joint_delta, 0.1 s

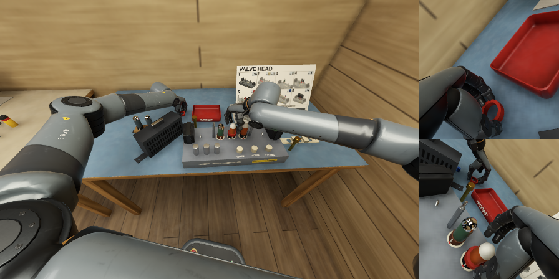R joints 75 54 -77 110 61 -52 42, 596 -5 930, 1 -1 -100, 78 63 0, 52, tips 17 12 124, 27 81 125, 6 81 125, -13 40 66. L joints 73 53 -89 61 86 -31 19, 765 309 826, 1 0 -100, -98 18 -1, 33, tips 17 -22 124, 26 -72 125, 6 -71 125, -14 -43 56. Torso joints 604. Camera 126 15 1356, 65 12 -75, 19 -98 0

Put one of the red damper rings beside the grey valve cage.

R472487487489459520510493t500504500i500496500m500496500r500500500 L492493500493494508503485t501489497i500505499m500506499r500501501
